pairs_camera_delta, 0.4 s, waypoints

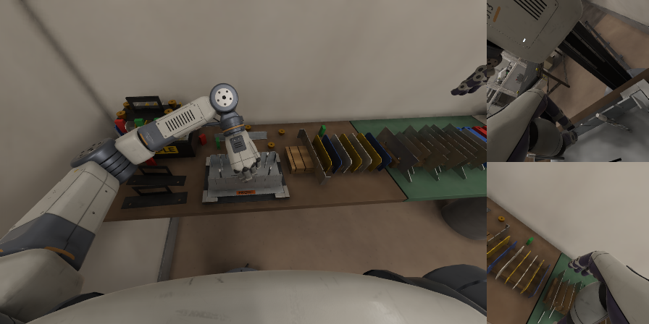R 477 -112 316, 0 62 78, -6 -78 62, 96, tips 15 -12 123, 21 106 124, 4 106 125, -13 107 122, -28 104 102. L 5 47 485, 23 65 72, -23 -69 69, 0, tips 15 -40 124, 17 -52 126, 7 -45 63, -10 -43 56, -22 -42 51. Base. Head -4 52. Camera 477, 0 -62 -78

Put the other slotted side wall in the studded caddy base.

L: position x=+0 y=+4 z=-2 rotation rx=+0.1 ry=+0.0 rz=+0.0 thumb thumb_x=+2 thumb_y=-13 thumb_z=-5 index index_x=+3 index_y=+14 index_z=-6 middle middle_x=+0 middle_y=+0 middle_z=+0 ring ring_x=+0 ring_y=+0 ring_z=+0 little little_x=+1 little_y=+1 little_z=+0
